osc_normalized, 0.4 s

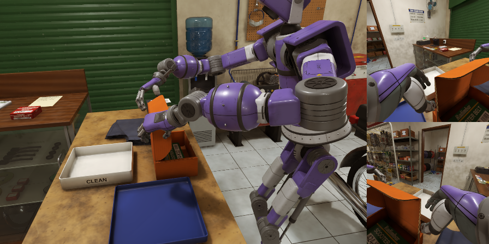R 593 -18 1040, -13 52 -84, 88 45 15, 40, tips 13 19 124, 21 74 125, 3 74 125, -13 75 122. L 527 254 1040, 13 -52 -84, -99 0 -15, 40, tips 14 -19 124, 21 -75 125, 4 -74 125, -13 -75 122. Camera 395 989 1402, 5 -92 -40, -100 -5 -3

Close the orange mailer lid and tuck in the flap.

[-0.033, 0.157, -0.002, -0.001, -0.051, 0.066, 0.17, 0.020, 0.006, -0.001, 0.000, 0.000, 0.000, 0.000, 0.000, 0.000, 0.000, 0.000, 0.000, 0.038, -0.155, -0.006, 0.035, -0.036, -0.076, 0.17, 0.006, -0.004, 0.006, 0.000, 0.000, 0.000, 0.000, 0.000, 0.000, 0.000, 0.000, 0.000]
